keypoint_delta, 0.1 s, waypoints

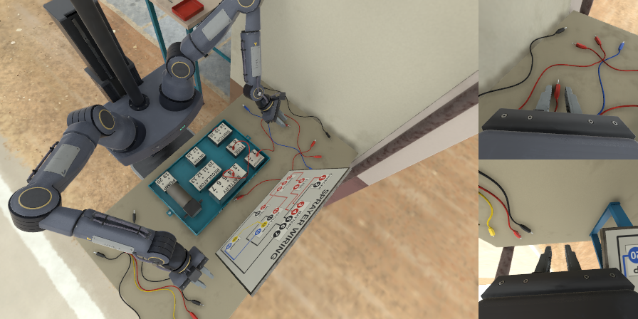R -62 862 -77, 51 75 -43, 64 -1 76, 26. L 253 918 565, 69 70 -18, -26 0 -97, 26. Base. Camera 946, 5 93 38, 100 -5 0

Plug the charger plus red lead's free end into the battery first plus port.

R500499500500501499500501499 L508509501491506500493506499 B501500500
